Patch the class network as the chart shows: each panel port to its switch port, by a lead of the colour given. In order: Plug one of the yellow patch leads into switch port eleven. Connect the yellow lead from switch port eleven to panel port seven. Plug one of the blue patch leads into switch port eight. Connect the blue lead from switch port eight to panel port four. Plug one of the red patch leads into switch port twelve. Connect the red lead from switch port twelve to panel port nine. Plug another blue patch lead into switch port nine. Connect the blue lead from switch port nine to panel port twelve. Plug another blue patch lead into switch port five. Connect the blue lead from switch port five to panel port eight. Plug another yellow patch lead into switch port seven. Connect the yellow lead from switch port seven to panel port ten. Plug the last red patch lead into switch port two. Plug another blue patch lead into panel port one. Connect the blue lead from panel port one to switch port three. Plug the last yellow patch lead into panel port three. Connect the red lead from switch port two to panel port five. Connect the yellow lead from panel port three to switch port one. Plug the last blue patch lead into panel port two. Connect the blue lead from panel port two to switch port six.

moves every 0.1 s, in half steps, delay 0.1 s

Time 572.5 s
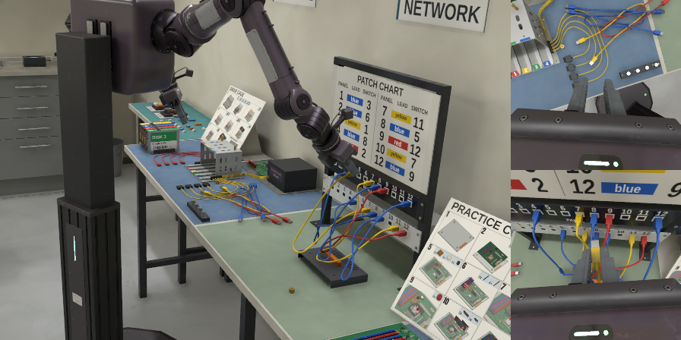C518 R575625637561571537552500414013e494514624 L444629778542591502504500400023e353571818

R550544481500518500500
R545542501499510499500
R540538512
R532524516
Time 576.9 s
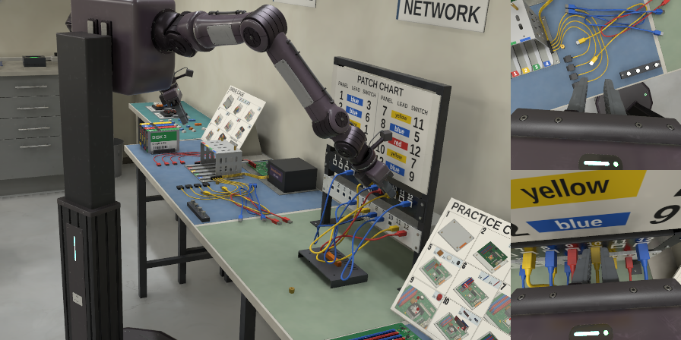C518 R599638640562573528541500409013e505529628 L444629778542591502504500400023e353571818

R493498496500500500510
hold
hold
R494496497
hold
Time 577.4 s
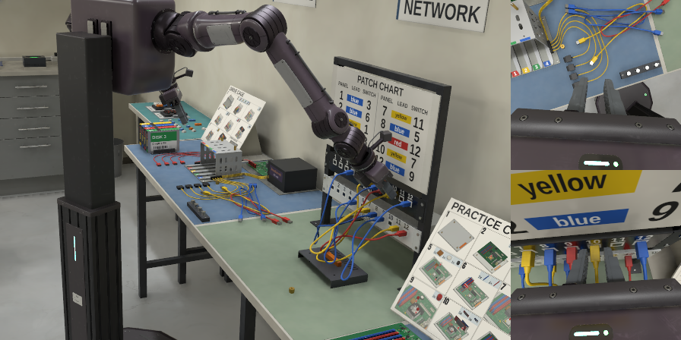C518 R599638639562573528541500409023e505529627 L444629778542591502504500400023e353571818

hold
R489492498
R470478489
R449464478
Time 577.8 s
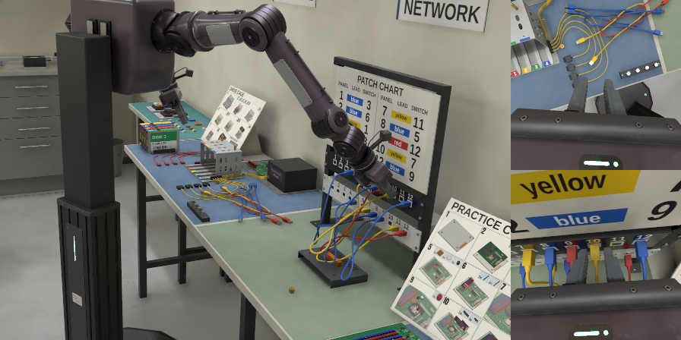C518 R597637639562573528541500409023e503526626 L444629778542591502504500400023e353571818

R432454471500500500500
R418456477499496501500
R409462490499490504500
R404470513496480507500
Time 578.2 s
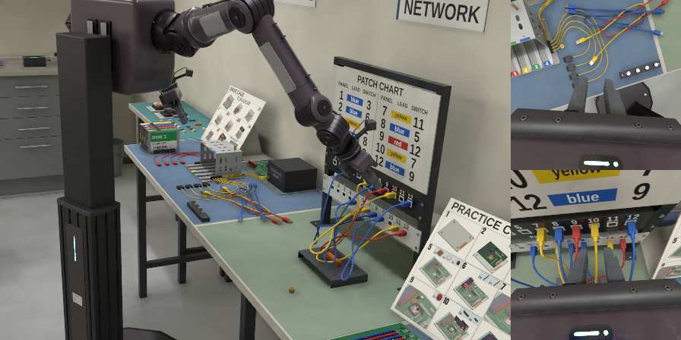C518 R582628633561574528543500410023e493513623 L444629778542591502504500400023e353571818

R404480540495472512500
R405486557494466513500
R401490561492464512500
R401488561492464512500
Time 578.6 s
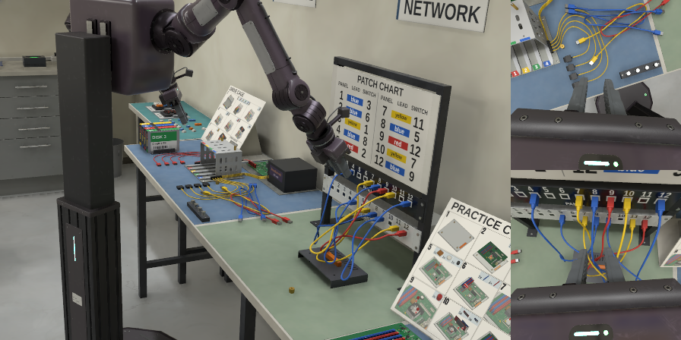C518 R561624642548580536561500421023e487501627 L444629778542591502504500400023e353571818

R402488560491464510500
R415490552491468510500e497460536
R437492537493476507500e503472530
R463496523496486504500
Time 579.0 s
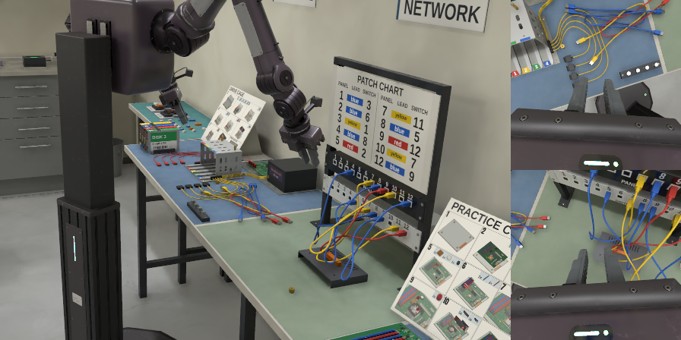C518 R541621654532586540578500438023e486492634 L444629778542591502504500400023e353571818

R483498509
hold
hold
hold
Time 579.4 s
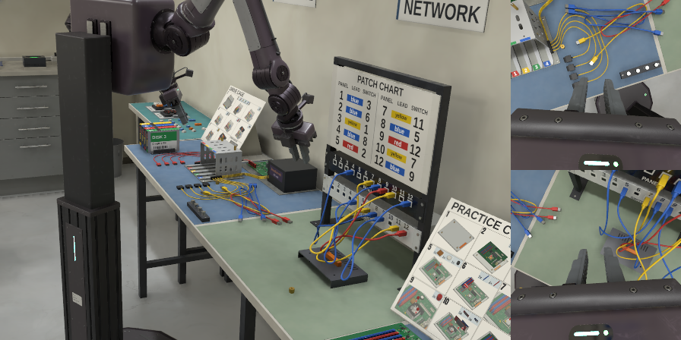C518 R539621656529587540581500441023e486491634 L444629778542591502504500400023e354571818

hold
hold
R499498504
hold
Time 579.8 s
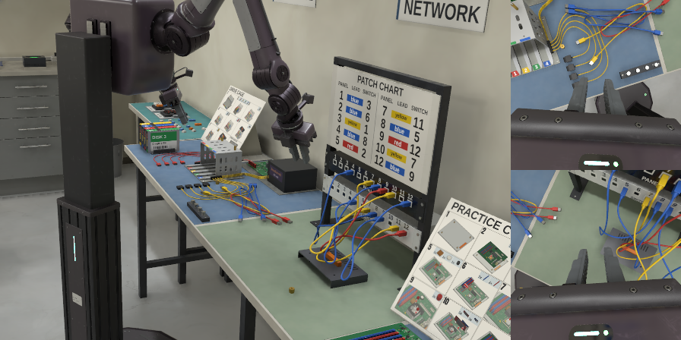C518 R538621656529587540581500441023e486491634 L444629778542591502504500400023e353571818

hold
hold
B499498496
B497491484
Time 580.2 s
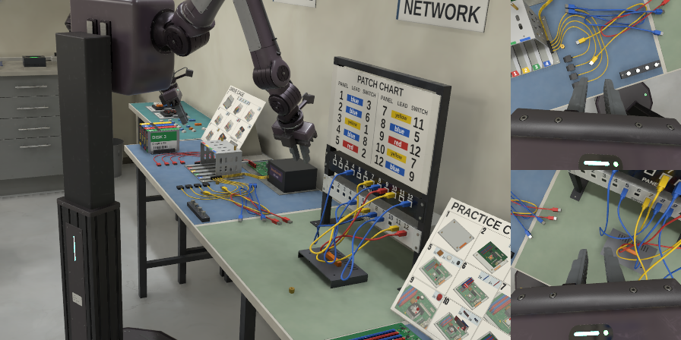C518 R539621656529587540581500441023e486491634 L444629778542591502504500400023e354571818

B493481468
B490472452
B487466441
B485463435
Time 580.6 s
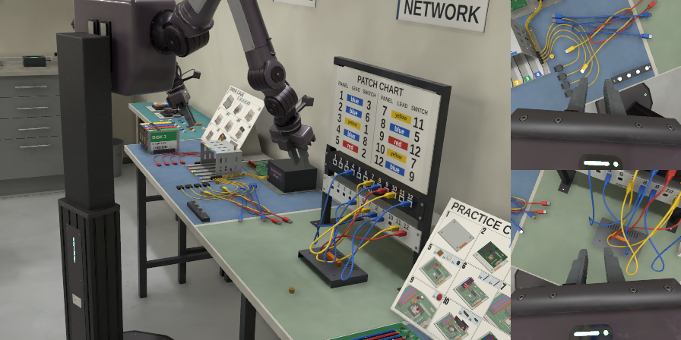C518 R537621633534587536573499432023e482492612 L457629765542591496492500400023e377571813

B485462435
B486465439
B488470448
B491478461
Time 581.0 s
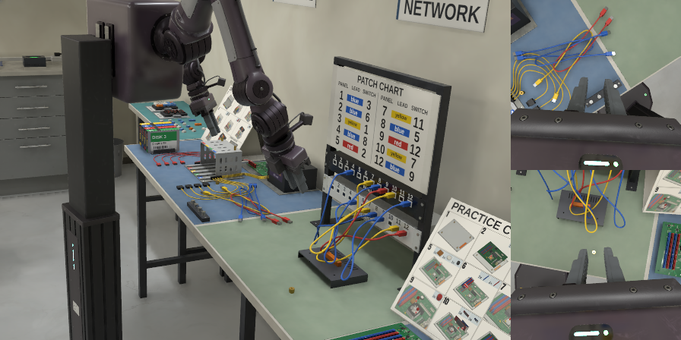C518 R530622590540587530559501419023e471491584 L477629735540591489473501404023e405571800

B495488477
B499495490
B501492487
B501483472
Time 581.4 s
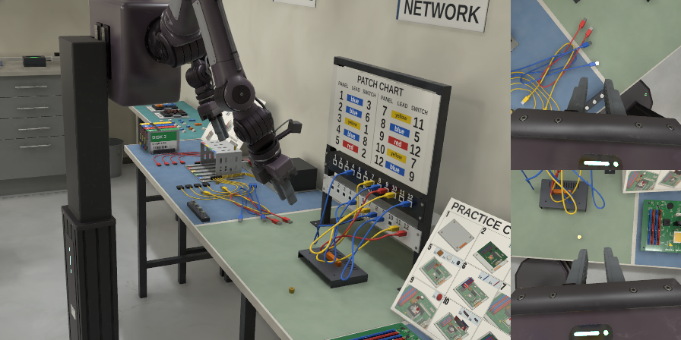C518 R525621578542587527554500416023e467491576 L481629726540591486467500406023e413571796

B501473456
B500465444
R502508480503498500500 B500460437
B499459435
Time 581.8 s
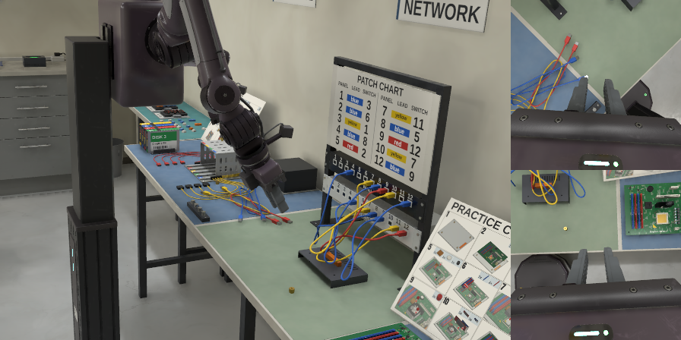C518 R517621552545587520541500409023e458492555 L496629705537591480453500412023e442571781

B499462438
B500468446
B500476458
B500485474
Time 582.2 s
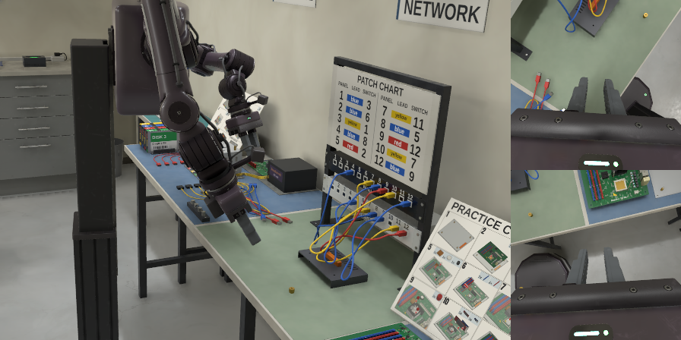C518 R501622520549586513524501403023e445491537 L507629674533591475438501421023e465571763

B500494490
hold
hold
hold
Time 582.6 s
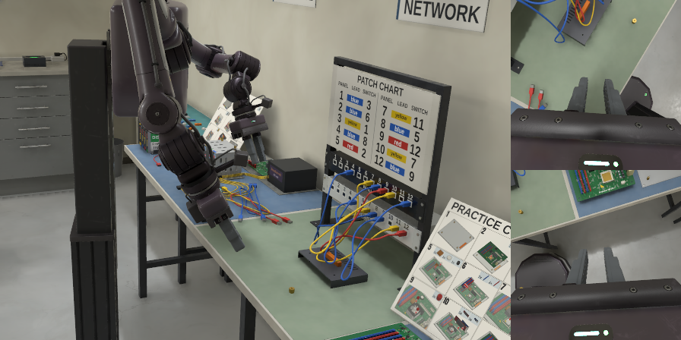C518 R498621516549587511522500402023e443491535 L509629670532591473436500423023e467571761

hold
hold
hold
hold
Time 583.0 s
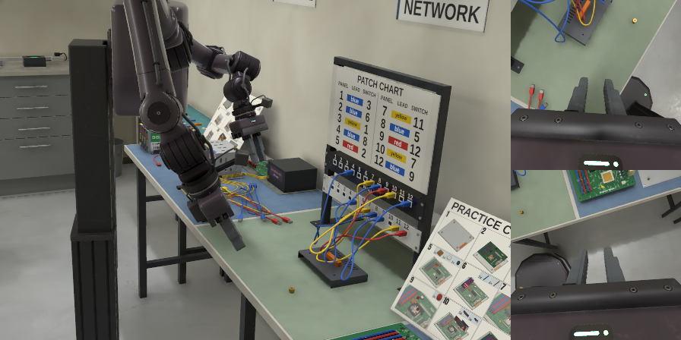C518 R498621516549587511522500402023e444492535 L509629670532591473436500423023e468571760

hold
hold
R515500528500494500500 L507516525497502497500
R534504552499486501500 L518534549496502496500
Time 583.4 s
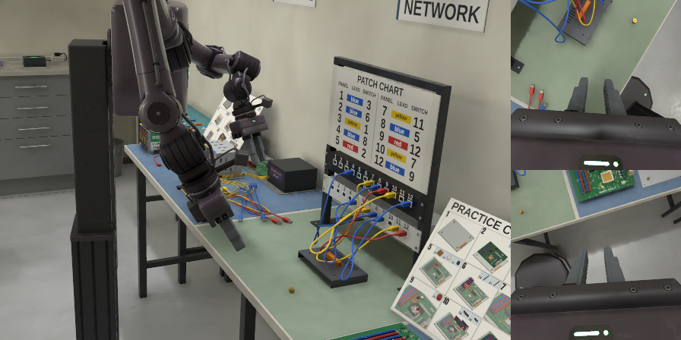C518 R498621517549587511522500402023e444492535 L509629670533590473435500424023e465571762

R541504570499482501500 L522546568494502495500
R547504579500480503500 L526550578494504492500
R550504581500478503500 L528554582494504492500
R549506580499478501500 L529554581494504492500
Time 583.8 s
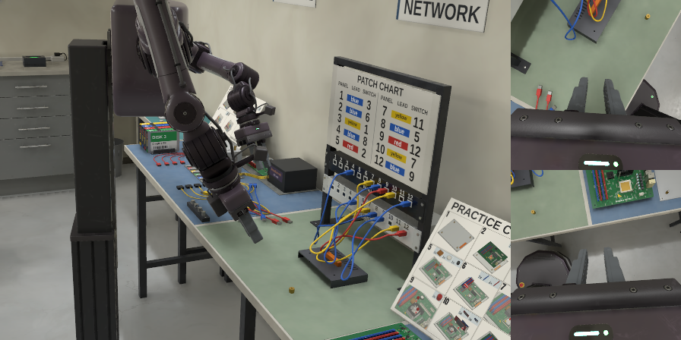C518 R509623532545587518536501407023e449493533 L515640685536588469434500425023e447567771

R550506578499478501500 L529552578492504490500
R550504578499480501500 L528552577492504490500
R550504578499480501500 L526554578494504492500
R552504580499478501500 L526554578493504493500
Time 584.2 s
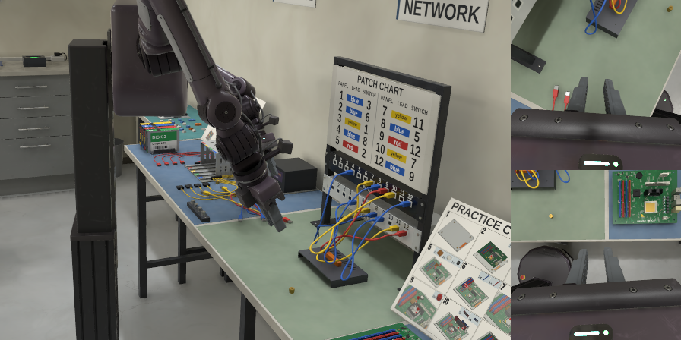C518 R520624550541588524551500414023e455498530 L521652702540584463432500427023e439564773

R550506581499478501500 L528554579493504493500
R550504578499480501500e543550477 L528554577493504493500
R550504578499480501500e546560477 L526554570494504495500
R549506577499478501500 L522554558495502493500e524522489
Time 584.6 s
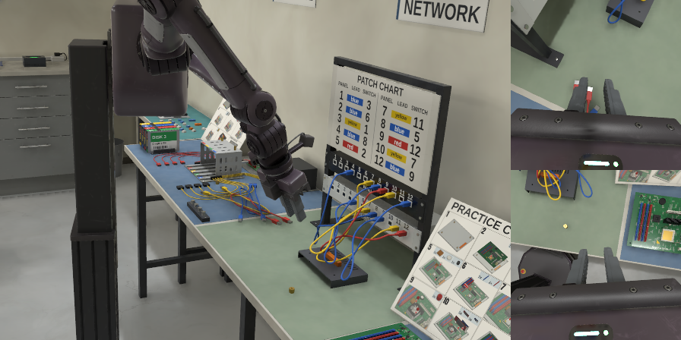C518 R532626568535589529564500423023e464509524 L528665720542580457429499429023e440567772

R546504572499480501500 L516552536
R541502565499482501500 L509548514499500499500
R535502554500486500500 L504540504
R526502537499490499500e499672489 L501524501
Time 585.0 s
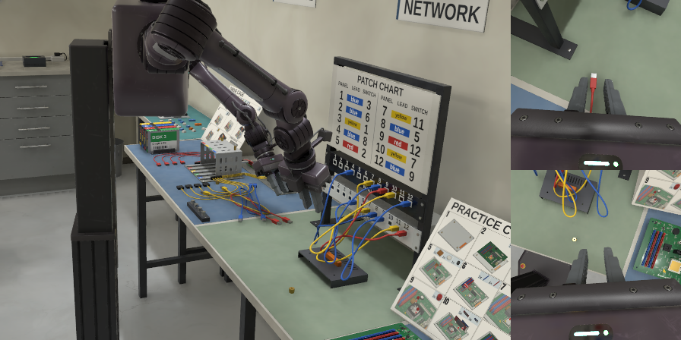C518 R542627584529590533575500434023e470533519 L531676727544578454428499430023e445572769

R520500529499492499500e496678507 L499512499501500499500
R517498532500490500500 L498508496
R516502533499490501500 L499510499
R528502547497488500500 L500508500
